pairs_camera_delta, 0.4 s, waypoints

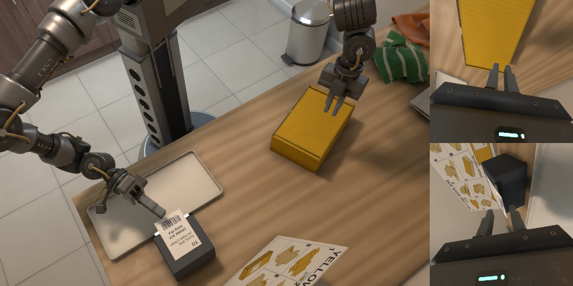R -142 182 941, 81 58 -9, -13 32 94, 34. L 321 -93 992, -7 69 72, 82 45 -35, 13. Base. Camera 1825, -5 -55 -83

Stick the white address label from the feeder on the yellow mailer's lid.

R: position x=+18 y=+13 z=+0 rotation rx=+0.1 ry=+0.1 rz=+0.5 grip=-1 | L: position x=+0 y=+0 z=+0 | base forward=+0 left=+0 turn_left=+0.0
